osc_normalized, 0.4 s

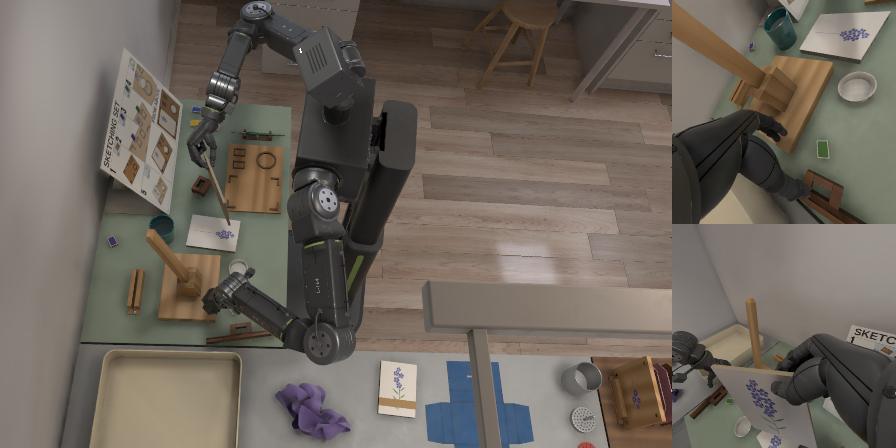R 355 50 331, -41 62 -67, 86 51 -5, 1, tips 13 30 104, 19 45 105, 6 44 105, -8 36 47, -18 35 43. L 258 351 94, -32 12 -94, -90 27 34, 67, tips 13 1 105, 20 -79 106, 5 -79 105, -8 -34 56, -18 -33 50. Base. Camera 124 874 1712, -8 -46 -89, -98 -10 14

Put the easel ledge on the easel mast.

[0.000, 0.000, 0.000, 0.000, 0.000, 0.000, 1.00, 0.000, 0.000, 0.000, 0.000, 0.000, 0.000, 0.000, 0.000, 0.000, 0.000, 0.000, 0.000, 0.000, 0.000, 0.000, 0.028, 0.065, 0.010, -0.186, 0.121, -0.381, -0.67, 0.000, 0.000, 0.000, 0.000, 0.000, 0.000, 0.000, 0.000, 0.000, 0.000, 0.000, 0.000, 0.000, 0.000, 0.000, 0.000, 0.000, 0.000]
